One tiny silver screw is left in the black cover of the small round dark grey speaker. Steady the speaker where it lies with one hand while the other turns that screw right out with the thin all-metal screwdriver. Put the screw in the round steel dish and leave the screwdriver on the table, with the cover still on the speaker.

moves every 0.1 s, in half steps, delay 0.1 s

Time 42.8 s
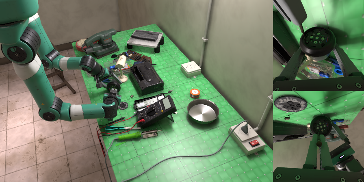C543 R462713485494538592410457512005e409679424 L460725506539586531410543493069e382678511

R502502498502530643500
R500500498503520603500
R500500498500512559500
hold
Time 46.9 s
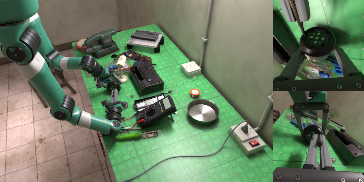C543 R462715486492503600587451508005e419678423 L460725507539586532410543493069e382678511

hold
hold
hold
hold
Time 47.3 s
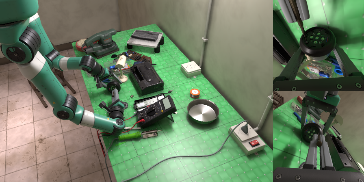C543 R462715486490505599577437511005e420678423 L460725507539586532410544493069e382678511

R500498500
R499498496
R499498492
R499498490501502508500
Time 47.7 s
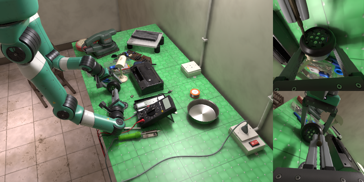C543 R462714486490505599577437511005e420678423 L460725507539586532410544493069e382678511

R497498492503510546500
R497500494503518591500
R495500497504526625500
R496502499504530641500
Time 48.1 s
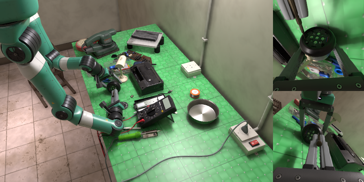C543 R462714485493502600588454507005e418678423 L460725507539586532410543493069e382678511

R496500499505532645500
R498500498505532647500
R498498498507532648500
R498498498507532648500
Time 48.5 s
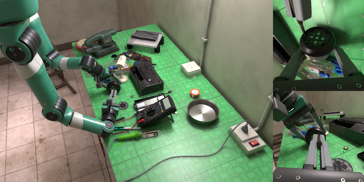C543 R462714485509502600595530491005e407679423 L460725507539586532410544493069e382678511

R498496498505532649500
R498496498505532649500
R500496498505534649500
R500496498505534649500
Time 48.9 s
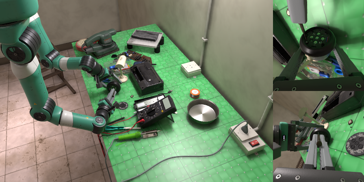C543 R461714485522515596529593479005e393679424 L460725507540586532410544493069e382678511

R500496500505534649500
R502496500505532649500
R502498500505532649500
R502498498505532649500
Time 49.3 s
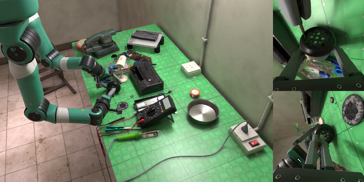C543 R461713485521529593458589482005e391679423 L460725507540586532410544493069e382678511

R502500498503532649500
R502500498503532651500
R502500498503532651500
R502500498503532651500
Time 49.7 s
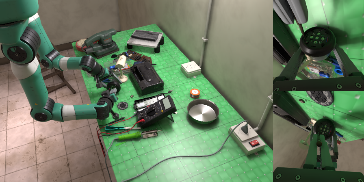C543 R462713485506540592402518499005e400680423 L460725507539586532410544493069e382678511

R502500498503532649500
R502502498503532649500
R502502498503530649500
R502502498504528641500
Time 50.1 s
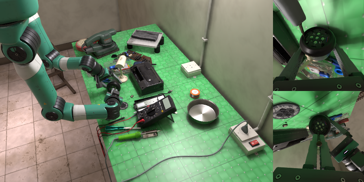C543 R462713485490536593422440515005e411679424 L460725506539586532410543493069e382678511

R500500498503520603500
R500500498500512559500
hold
hold
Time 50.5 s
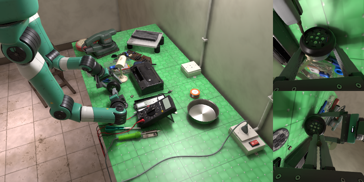C543 R462713485483527595465409520005e416678424 L460725506539586531410543493069e382678511

hold
hold
R500502500
R501502504498500500500
R499504506
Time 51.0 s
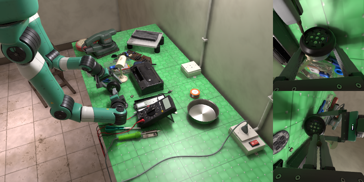C543 R463714485483527595468408521005e417678424 L460725506540586531410544493069e382678511

R499502508499498496500
R499502506499494478500
R499500504499490452500
R499500504498482417500
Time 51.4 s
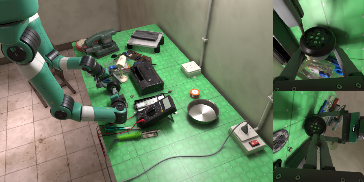C543 R463714486483530594458411521005e416678424 L460725506539586532410543493069e382678511

R499500504498476389500
R497500505495472369500
R497500505496470361500
R497500505496470357500
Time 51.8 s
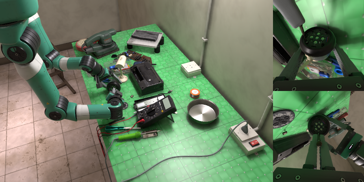C543 R462714486494539592411456513005e408679424 L460725506539586532410544493069e382678511

R497500505496468357500
R495500505496468357500
R494500503496468357500
R494502503495468355500
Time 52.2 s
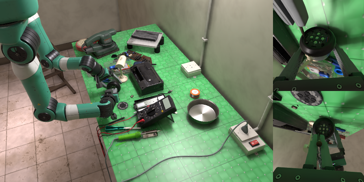C543 R462713486510540591406533496005e397679423 L460725506540586532410544493069e382678511

R494502503495468355500
R496502503494468357500
R496504503494468357500
R496504503494468357500
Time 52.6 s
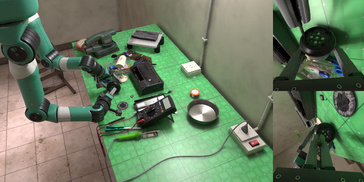C543 R462714486522529593459589482005e391679423 L460725506540586532410544493069e382678511

R496504503496468357500
R498504502494468355500
R498504502494470355500
R498504502494470355500
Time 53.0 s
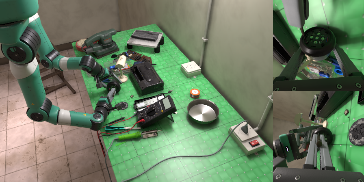C543 R462714486523514596528594480005e393679423 L460725506539586532410544493069e382678511

R501504504496470357500
R501504504494468357500
R501504504494470357500
R501504504494470355500
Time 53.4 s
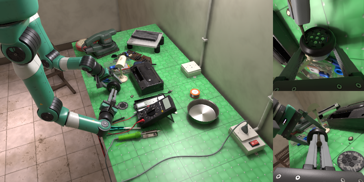C543 R462714486510501599593535490005e407679423 L460725506539586532410543493069e382678511

R501502504495470355500
R503502504495468355500
R503502504495470363500
R501502504498478399500
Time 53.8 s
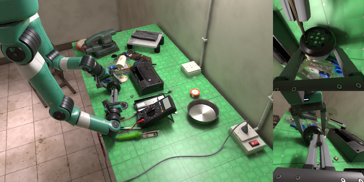C543 R462714485493502600591458507005e418678423 L460725506539586532410543493069e382678511

hold
hold
R499502504499500492500
hold
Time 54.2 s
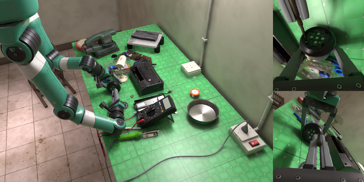C543 R462714485489505599578438511005e421677423 L460725506539586532410543493069e382678511

hold
hold
R500500500
R499500496
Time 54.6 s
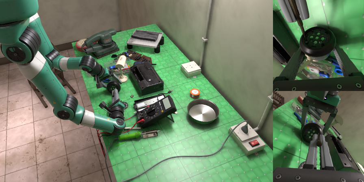C543 R462714485489505599577437511005e420677423 L460725507539586532410543493069e382678511

R499498492
R499498490501502508500
R497500492501510546500
R497500496503520591500
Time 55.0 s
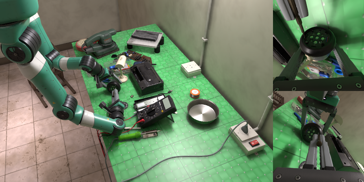C543 R462714485490505599579439511005e420678423 L460725506539586532410544493069e382678511

R496500499504528625500
R496500499506530641500
R496500499505532645500
R498500498505532647500
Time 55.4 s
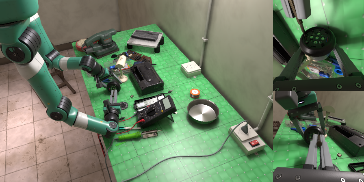C543 R462714485503501600600500497005e413679423 L460725506539586532410544493069e382678511

R498498498505534649500
R498498498505534649500
R498496498505534649500
R498496498507534648500
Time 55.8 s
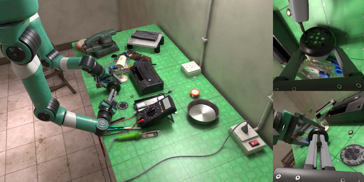C543 R461714485519510598558579481005e397679424 L460725506540586532410544493069e382678511

R500496498507534648500
R500496498505534649500
R500496498505534649500
R500498498505534649500
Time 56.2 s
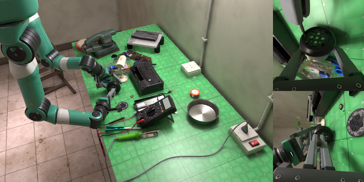C543 R461714485523523594487597479005e391679423 L460725506540586532410544493069e382678511

R502498500505534649500
R502498500505532649500
R504498499503532649500
R502500498503532649500
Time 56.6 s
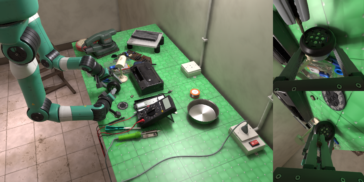C543 R462713485513538592412547493005e395679423 L460725506539586532410544493069e382678511

R502500498503532651500
R502502498503532651500
R502502498503532649500
R502502498503532649500
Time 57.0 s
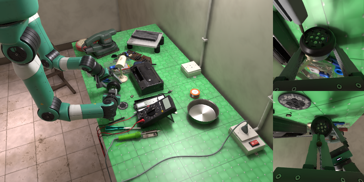C543 R462713485498540592403476508005e403680424 L460725506539586531410544493069e382678511

R502500498503532649500
R502500498502530641500
R500500498501522603500
R500500498500512559500
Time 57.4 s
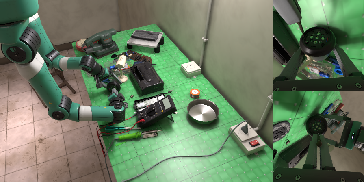C543 R463713485484530594452414520005e414679424 L460725506539586531410543493069e382678511

hold
hold
hold
hold
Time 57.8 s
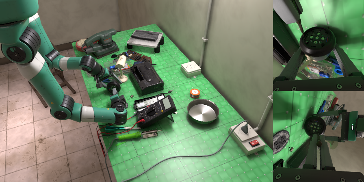C543 R463713484483528595468408521005e417678424 L460725506540586531410544493069e382678511

R498502502
R499502504
R497504508
R499502508499500496500
R499502506501494478500
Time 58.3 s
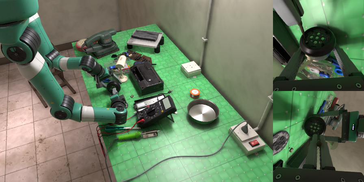C543 R462714485483528595468408521005e417678424 L460725506539586532410544493069e382678511

R499500504499490452500
R499500504498482417500
R497500505496476387500
R497500505497472369500
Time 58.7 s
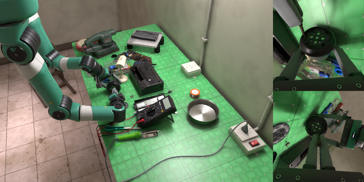C543 R462714486486533593442421519005e415679424 L460725506539586532410544493069e382678511

R497500505496470361500
R497500505496468357500
R497500505496468357500
R497500505496468357500
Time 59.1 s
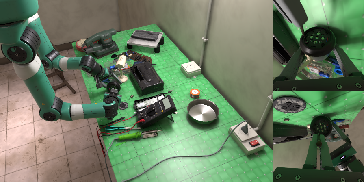C543 R462714486502541591400494505005e402680424 L460725506540586532410544493069e382678511

R495500505496468357500
R495502505495468355500
R494502503495468355500
R494502503496468357500
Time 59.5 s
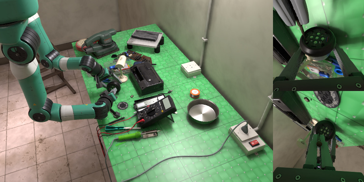C543 R462714486518535592427567488005e393679423 L460725507540586532410544493069e382678511

R496502503496468357500
R496504503494468357500
R496504503494468355500
R498504502494468355500
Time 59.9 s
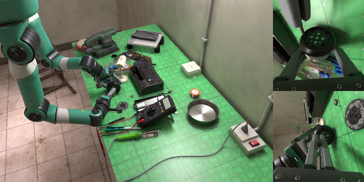C543 R462714486524520595498598480005e391679423 L460725507540586532410544493069e382678511

R499504504494468357500
R499504504496470357500
R499504504496470357500
R499504504495470355500
